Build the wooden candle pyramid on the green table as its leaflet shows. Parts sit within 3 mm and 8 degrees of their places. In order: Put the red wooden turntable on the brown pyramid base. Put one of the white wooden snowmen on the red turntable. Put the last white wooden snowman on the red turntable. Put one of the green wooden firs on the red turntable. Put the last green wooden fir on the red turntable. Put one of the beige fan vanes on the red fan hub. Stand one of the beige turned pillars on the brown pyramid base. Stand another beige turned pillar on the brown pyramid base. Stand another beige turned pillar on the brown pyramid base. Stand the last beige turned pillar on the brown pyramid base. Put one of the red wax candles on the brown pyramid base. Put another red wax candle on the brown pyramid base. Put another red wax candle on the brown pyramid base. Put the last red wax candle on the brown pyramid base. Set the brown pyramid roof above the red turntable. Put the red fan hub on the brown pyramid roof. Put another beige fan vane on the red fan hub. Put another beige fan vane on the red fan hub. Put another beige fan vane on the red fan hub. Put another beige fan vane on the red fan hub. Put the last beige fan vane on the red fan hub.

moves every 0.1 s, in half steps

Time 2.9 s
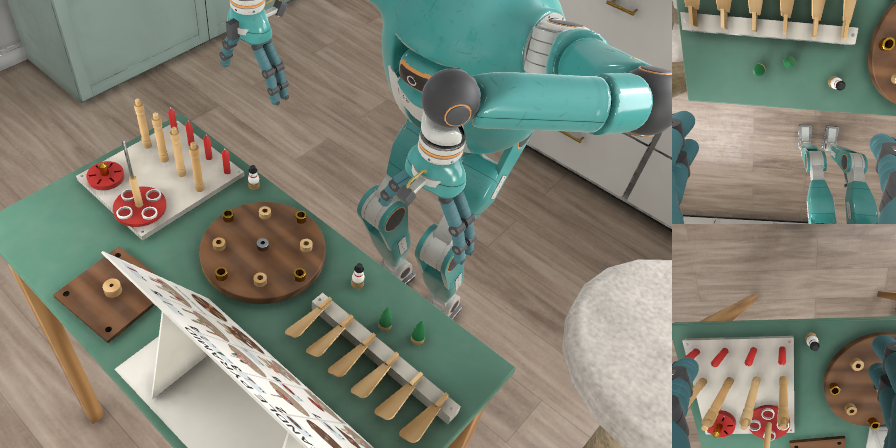C547 R472692518500600500572500431126t500425646i512574647m488574647e449646587 L542687423500600500428500569126t500575645i512426647m488426647e615640439

hold
R500492500e497508497 L500492500
R503476501498500501500e496508493 L501476502498500501500e500504494
R503460501e497498492 L501456502e499500492
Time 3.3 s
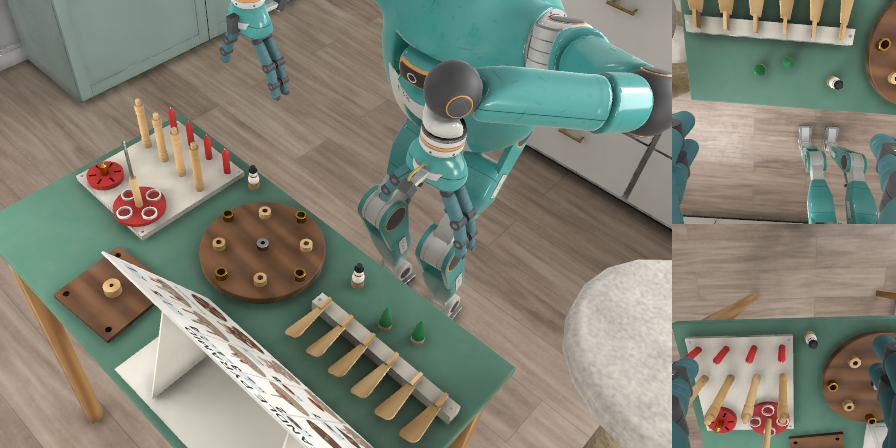C547 R472688518500600499572499431126t500425646i512574647m488574647e449647586 L542682424499600499428500569126t500575645i512426647m488426647e615640439

R500446500499500503500e503484495 L503446501499500503500e499482498
R501440502e508476493 L503440501e496468506
R503444501500500500500e509476495 L503442501e494468506
R501454502e511478496 L501452502e492472509
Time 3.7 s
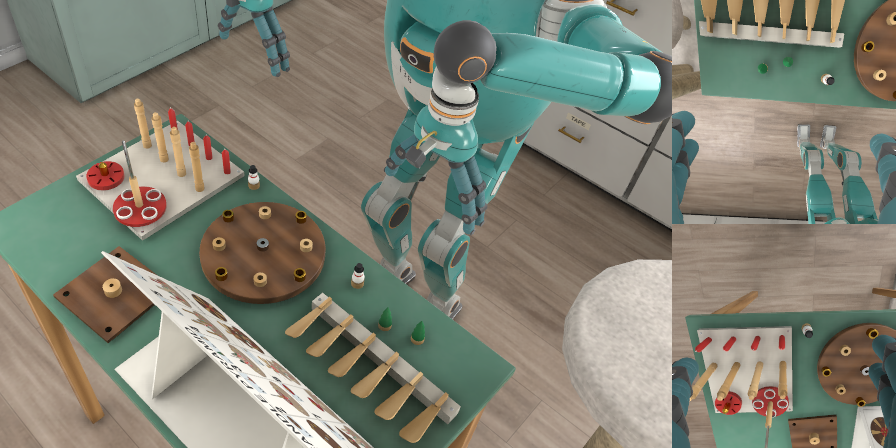C547 R472675518499600498572499431126t500425646i512574647m488574647e450643585 L543669424498600499428499569126t500575645i512426647m488426647e614635440

R500458500e515476499 L500458500e494468513
R499464498e519476500 L499466498e493468517
R499482498502500499500e522482501 L499484496501500497500e491474518
R497502497503500497500e514504497 L497506497e487494513
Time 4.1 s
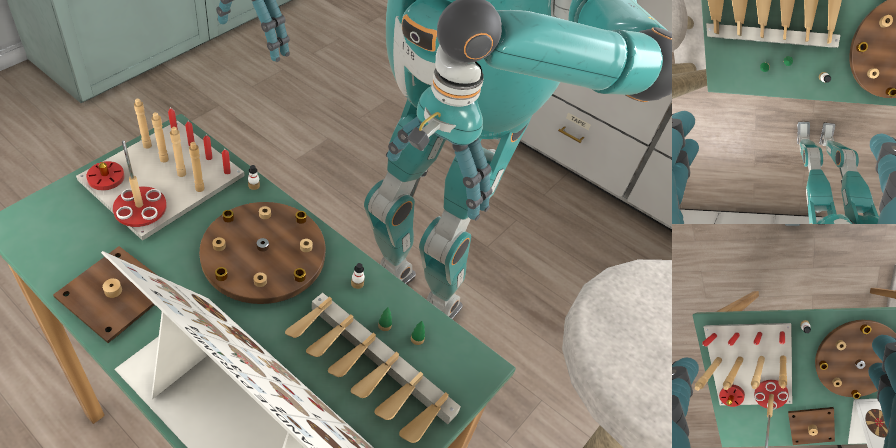C547 R472669518499600499572500431126t500425646i512574647m488574647e454637585 L543663423499600499428500569126t500575645i512426647m488426647e612628443

R497512497e504518494 L495516497501500497500e491510503
hold
L500496500500500500500
L503488501
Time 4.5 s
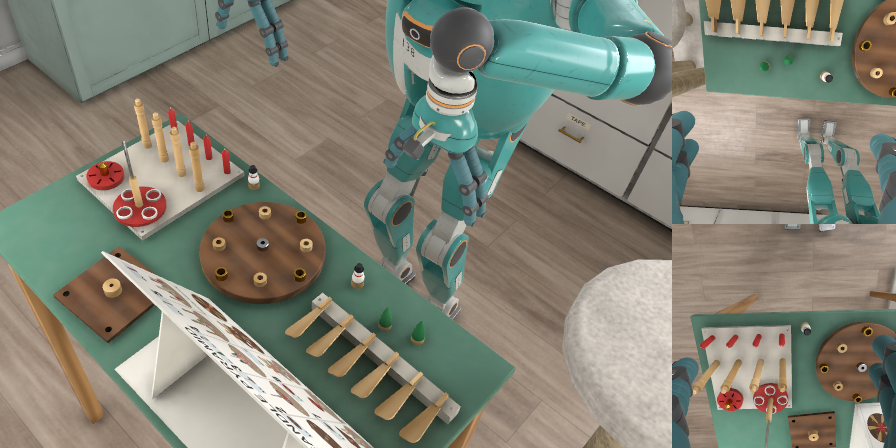C547 R471670517501600500573499431126t500425646i512574647m488574647e455640584 L542665423500600500428500569126t500575645i512426647m488426647e611630443

hold
R500500500 B505501501
B517504504
B531509507
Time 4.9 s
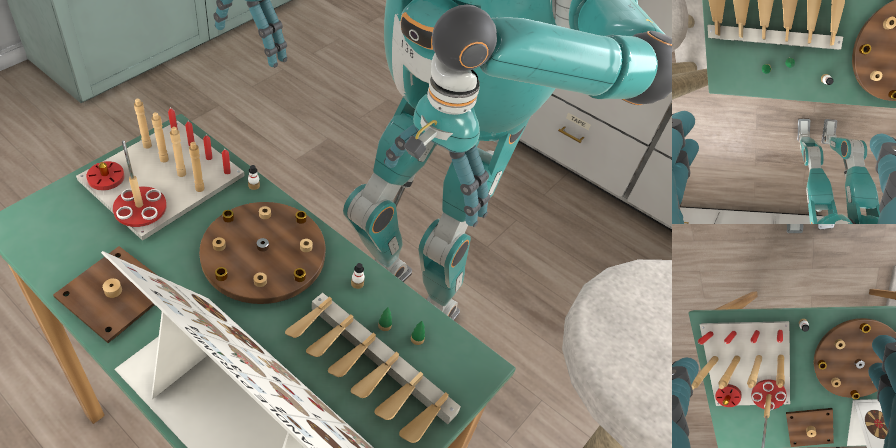C547 R470670514500600499573499432126t500425646i512574647m488574647e453640581 L542664420500600499427500569126t500575645i512426647m488426647e610629441

B544512510
B553514512
B557515513
B555515513
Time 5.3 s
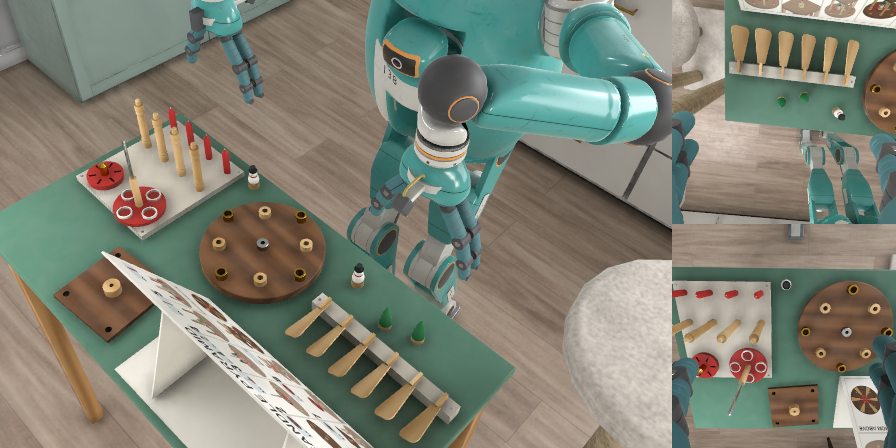C547 R461671488501600500575499434126t500425646i512574647m488574647e442640557 L535665396500600500425500566126t500575645i512426647m488426647e604629422

B549514512
R503496503 B540511509
B527508506
B512503503
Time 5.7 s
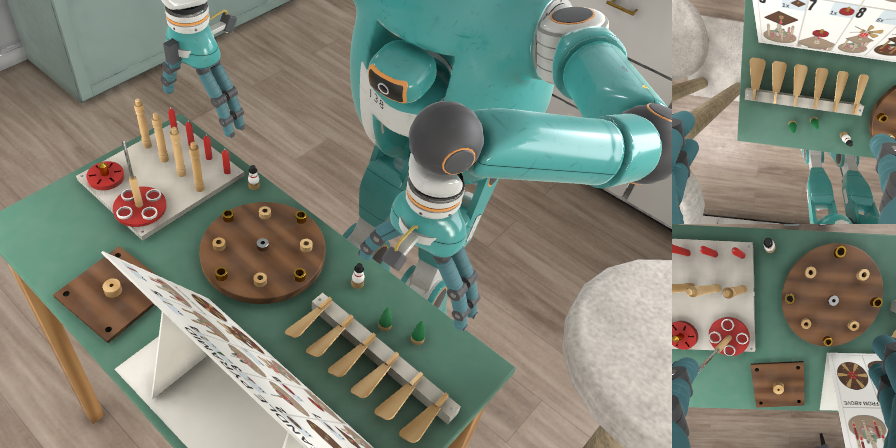C547 R455671469501600500577500436126t500425646i512574647m488574647e434640536 L532666380500600500423500564126t500575645i512426647m488426647e600629406

hold
hold
hold
hold
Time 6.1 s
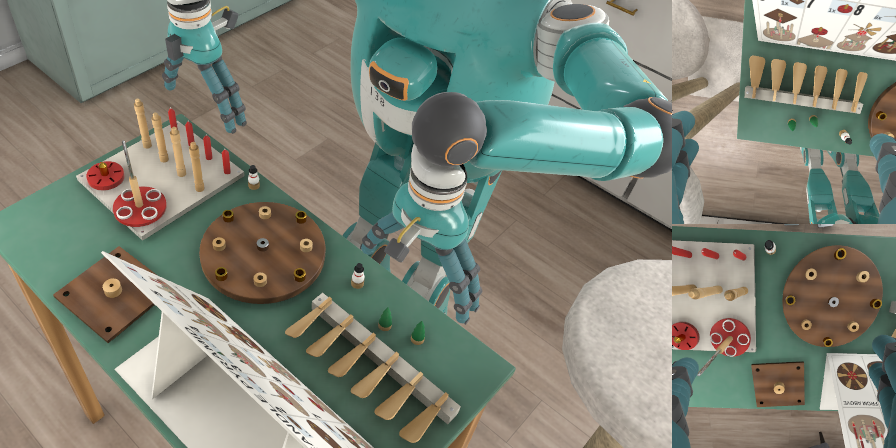C547 R456670471500600500577499436126t500425646i512574647m488574647e434640536 L533665382500600500423500564126t500575645i512426647m488426647e600629406

hold
hold
hold
hold
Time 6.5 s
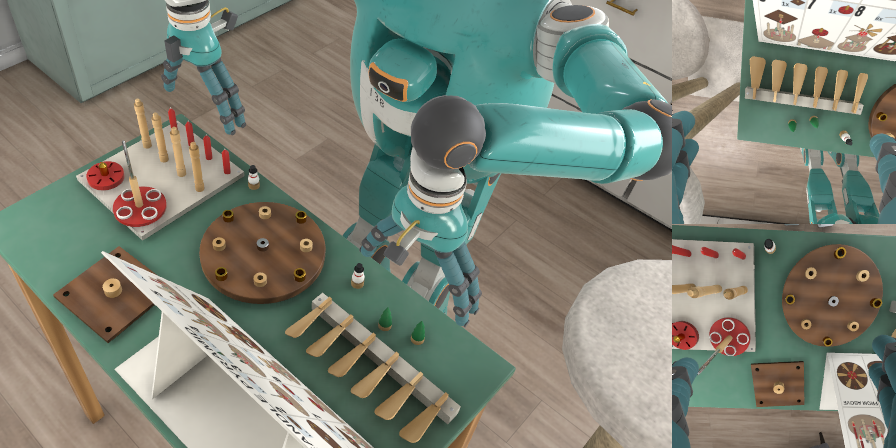C547 R456670471500600500577499436126t500425646i512574647m488574647e434640536 L533665382500600500423500564126t500575645i512426647m488426647e600629406

hold
R482492508496500501500t500502500i500498500m500498500e495486523
R460488518491500503500t500511500i500489500m500489500e491472549
R442508528487500504500t500512500i500488500m500488500e488472576
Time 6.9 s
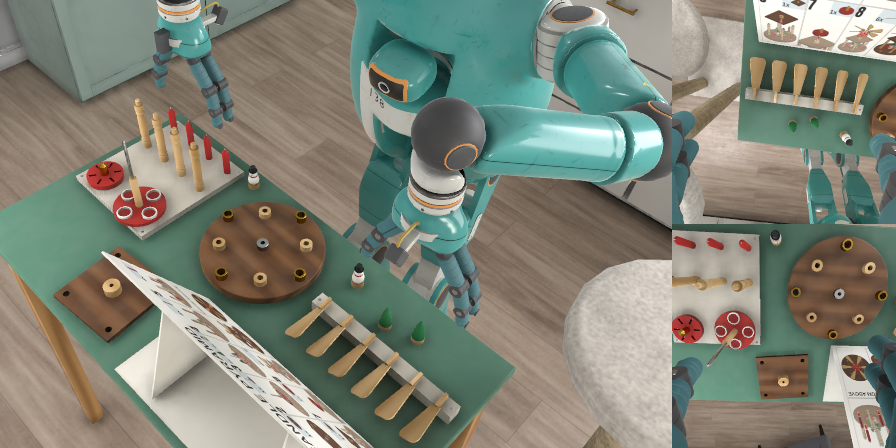C547 R450669473499600495577498436119t500431646i512567647m488567647e433637541 L533665381500600500423500564126t500575645i512426647m488426647e600629406

R431540534485498507500t500511500i500489500m500489500e486496589
R429566532484498508500t500508499i500490499m500490499e487520587
R436574528485500505500t500506500i500489500m500489500
R443580525487500504500t500505500i500489500m500489500
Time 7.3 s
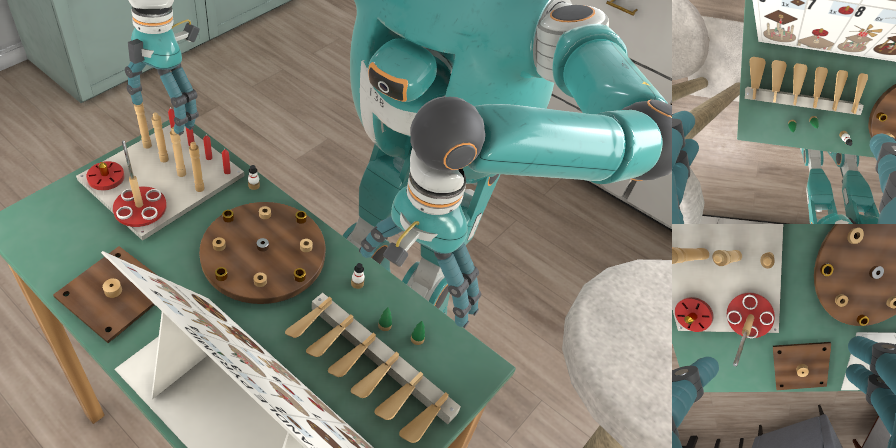C547 R435683480494599484578494437095t500442646i512554647m488554647e431639559 L532665381500600500423500564126t500575645i512426647m488426647e600629406

R449584524489500504500t500506500i500488500m500488500
R455588522489500504500t500507500i500489500m500489500
R460590520491500503500t500508500i500489500m500489500
R468592517493500504500t500508500i500488500m500488500
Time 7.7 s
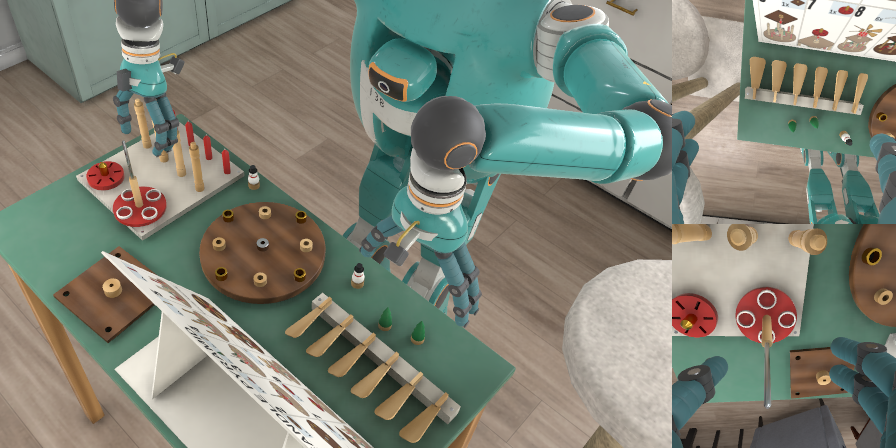C547 R426702484492597477578492438075t500449646i512541647m488541647e431646571 L533665381500600500423500564126t500575645i512426647m488426647e600629406

R473590513493500504500t500509500i500488500m500488500
R482574508t500509500i500488500m500488500
R489550504496500501500t500509500i500494500m500494500
R496526501t500510500i500495500m500495500
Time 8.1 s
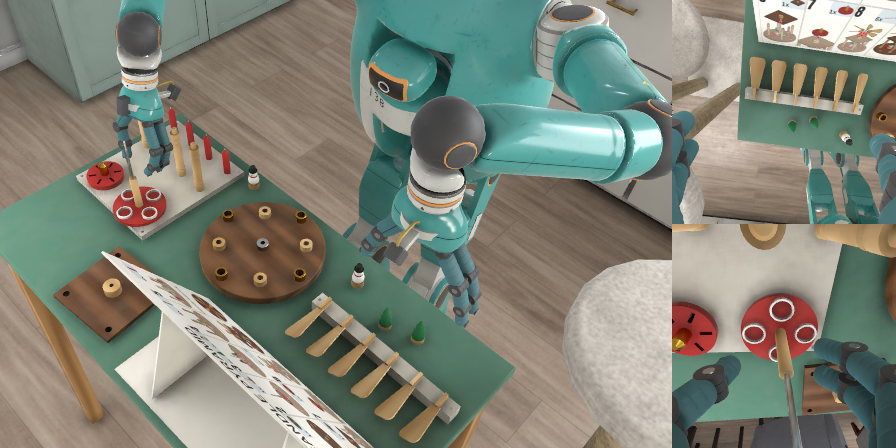C547 R422716486490596474578491438054t500460646i512530647m488530647e431652574 L532665381500600500423500564126t500575645i512426647m488426647e600629406

Rt500512500i500496500m500496500
R500500500t500512500
R500500500t500506499i500493499m500493499
Rt500504500i500499500m500499500
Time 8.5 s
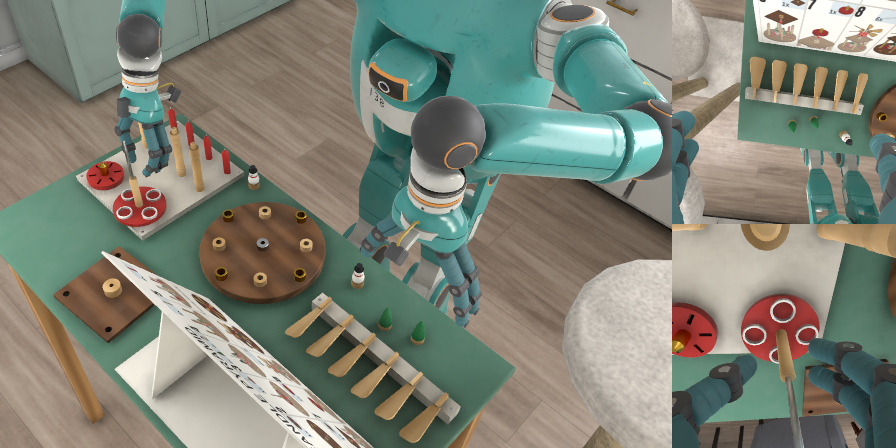C547 R422717486490596474578491438037t500471646i512525647m488525647e431652574 L533665381500600500423500564126t500575645i512426647m488426647e600629406

Rt500505500i500496500m500496500
R496506493500498500500t500505500i500495500m500495500
R489510487t500505500
R485514482502498499500t500506500i500495500m500495500
